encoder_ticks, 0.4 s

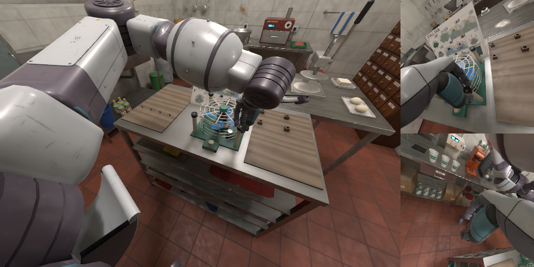R joints 167 53 -136 89 -46 115 32, 620 -440 284, 0 0 -100, -100 9 0, 36, tips 21 30 153, 30 86 155, 6 86 155. L joints 141 52 -109 132 66 -101 123, 618 222 143, -1 1 -100, -70 -72 0, 19, tips 22 -38 152, 30 -78 154, 6 -76 154. Torso joints 363. Base. Head 45 45. Camera 216 57 495, 50 50 -70, 71 -71 0
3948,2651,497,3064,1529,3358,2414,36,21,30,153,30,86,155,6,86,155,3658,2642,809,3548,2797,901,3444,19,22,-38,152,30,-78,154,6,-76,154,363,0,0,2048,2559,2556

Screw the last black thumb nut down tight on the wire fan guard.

3946,2651,497,3064,1528,3357,2414,36,21,30,153,30,86,155,6,86,155,3671,2775,795,3590,2711,1175,3003,4,25,-72,139,30,-54,145,6,-65,149,364,0,0,2048,2557,2556
